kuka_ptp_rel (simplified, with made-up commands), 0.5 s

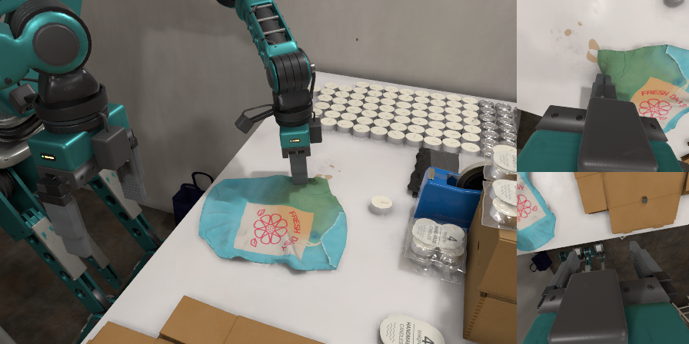R joints 88 60 -81 112 -93 94 -129, 433 -265 176, 9 -1 -100, 0 -100 1, 94. L joints 82 20 -101 71 79 -72 74, 554 111 18, 13 4 -99, 32 -95 0, 3. Torso joints 104. Camera 747 -584 527, -30 76 -57, 93 37 1

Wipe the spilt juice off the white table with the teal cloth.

L: PTP_REL {A1 -0.25, A2 6.37, A3 0.69, A4 2.56, A5 0.07, A6 1.62, A7 -9.98}
L: GRIP(4.4)
